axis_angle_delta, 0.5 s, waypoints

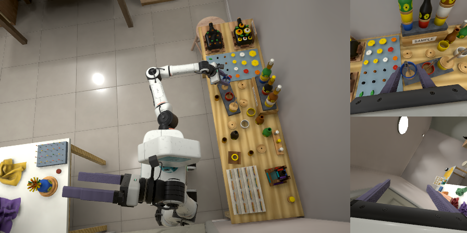R -105 -147 1023, -97 8 24, -20 36 -91, 128. L 403 591 130, 57 6 -82, 11 -99 1, 53. Base. Camera 224 -209 1694, -10 33 -94, 99 0 -10

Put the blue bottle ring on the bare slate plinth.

right position: 0.0 0.0 0.0
left position: -0.1 0.0 -7.0; rotation: 0.66 -0.53 0.54 0.1; gripper: 4.4
base: 0.0 0.0 0.0
